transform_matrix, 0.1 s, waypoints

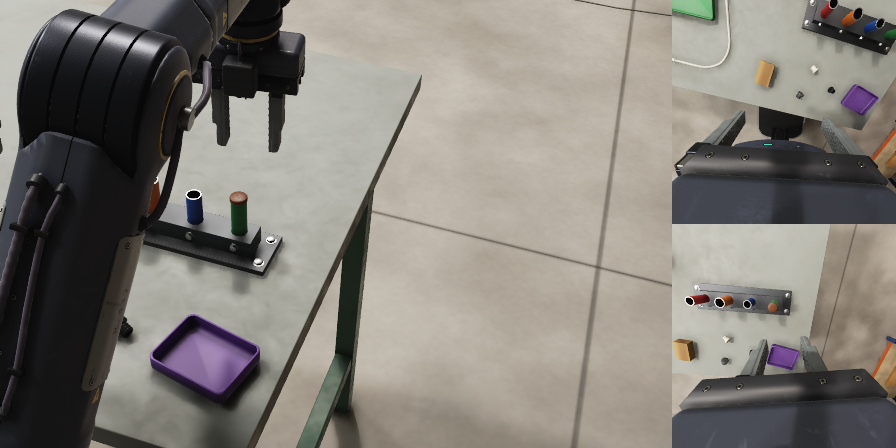R 575 -272 208, 0 0 -100, 0 -100 0, 46. L 445 12 253, 0 0 -100, 0 -100 0, 110. Camera -184 -447 776, 74 7 -67, 14 -99 5
right matrix: 1.000 -0.001 -0.005 0.575 -0.001 -1.000 0.000 -0.272 -0.005 0.000 -1.000 0.208; gripper: 0.046
left matrix: 1.000 0.000 -0.001 0.445 0.000 -1.000 0.001 0.012 -0.001 -0.001 -1.000 0.253; gripper: 0.110

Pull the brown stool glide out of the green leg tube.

right matrix: 1.000 0.000 -0.001 0.607 0.000 -1.000 0.001 -0.254 -0.001 -0.001 -1.000 0.168
left matrix: 1.000 0.000 -0.001 0.446 0.000 -1.000 0.001 0.012 -0.001 -0.001 -1.000 0.253
